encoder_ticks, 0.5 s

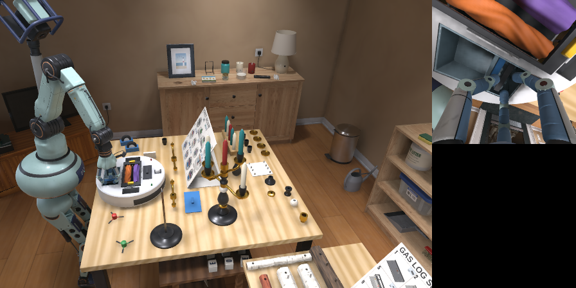R joints 38 19 128 3 30 51, 290 -239 85, -1 -2 -100, -2 -100 2, 29, tips 0 -17 147, 21 13 147, -22 13 147. Torso joints 319. Base. Camera 557 -1543 1080, 17 83 -53, 98 -19 2
2484,2267,3504,2078,2384,2624,29,0,-17,147,21,13,147,-22,13,147,319,0,0,2048

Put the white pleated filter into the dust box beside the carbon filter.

2367,2216,3483,2062,2454,2756,38,0,-27,147,23,13,147,-24,13,147,319,0,0,2048
